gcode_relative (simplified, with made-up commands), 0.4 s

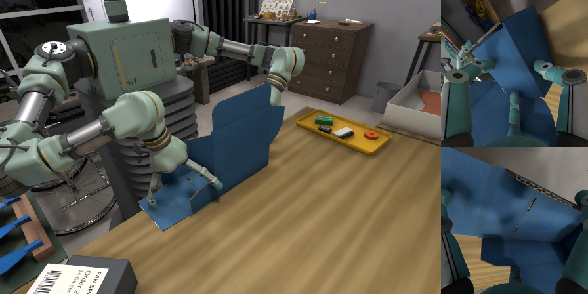R 459 -122 36, 5 30 -95, 14 94 30, 142, tips 0 -98 136, 84 49 137, -86 49 137. L 478 100 90, -4 -69 -73, 4 73 -69, 70, tips 0 43 147, 37 -22 147, -37 -21 146. Base. Camera 904 -401 485, -61 56 -56, 70 71 -5

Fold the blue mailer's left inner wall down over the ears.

T1 M100 (middle) 1.2 -0.3 0.1
T2 G91 G1 X0.0 Y-7.2 Z-9.8 A15.5 B-0.9 C0.1 S70.3
T2 M100 (index) 0.1 1.2 -1.2
T2 M100 (middle) -0.8 0.1 1.1
